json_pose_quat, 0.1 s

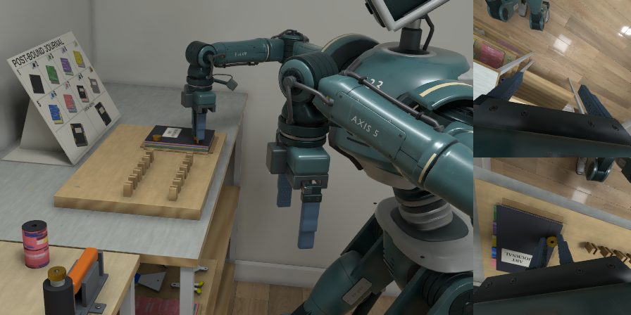R 375 -408 78, 1 0 -100, -26 97 0, 20. L 320 305 201, -1 -2 -100, 0 100 -2, 110. Base. Camera 551 1015 586, -18 -91 -37, -98 17 5
{"right": {"position": [0.375, -0.408, 0.078], "rotation": [0.003, -0.129, 0.992, -0.001], "gripper": 0.020}, "left": {"position": [0.320, 0.305, 0.201], "rotation": [0.003, -0.001, -1.000, 0.009], "gripper": 0.110}, "base": [0.000, 0.000, 0.000]}

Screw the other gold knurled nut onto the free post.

{"right": {"position": [0.375, -0.407, 0.071], "gripper": 0.000}}
